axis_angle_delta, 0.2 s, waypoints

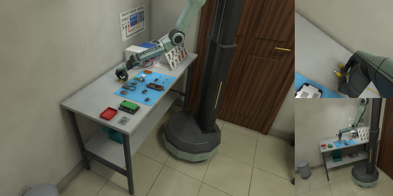R 663 -96 814, 5 -9 -100, 70 -71 9, 6, tips 22 39 129, 24 74 131, 8 52 89, -13 49 79. Base. Camera 706 1368 1668, -14 -80 -59, -98 18 -1

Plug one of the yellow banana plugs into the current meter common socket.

position: -0.1 0.2 -0.9; rotation: -0.73 -0.68 0.00 1.0; gripper: 0.6; thumb: 0.0 0.0 0.0; index: 0.0 -0.3 -0.1; middle: 0.0 0.0 -0.1; ring: 0.0 0.0 0.0
base: 0.0 0.0 0.0
